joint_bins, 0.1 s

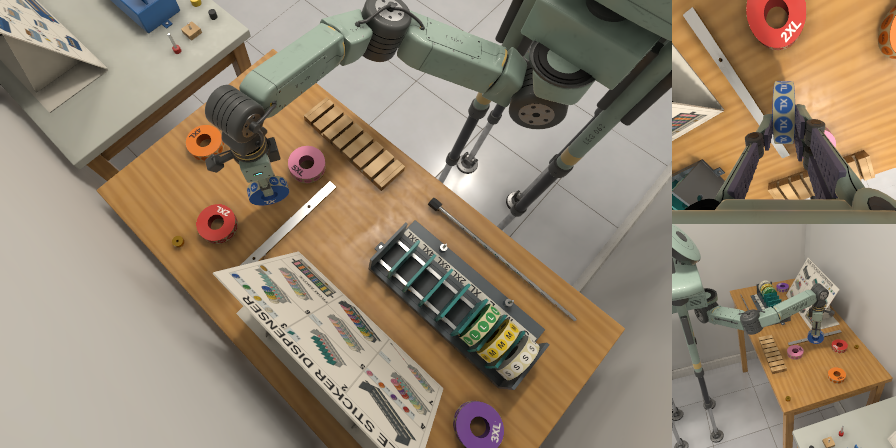R joints 66 105 -81 69 -79 103 35, 752 -299 121, 0 0 -100, -48 -88 0, 24. Torso joints 582. Base. Camera 900 89 904, -22 -26 -94, -70 72 -3

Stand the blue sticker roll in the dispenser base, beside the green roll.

127 131 132 137 133 131 134 0 128 128 128 128
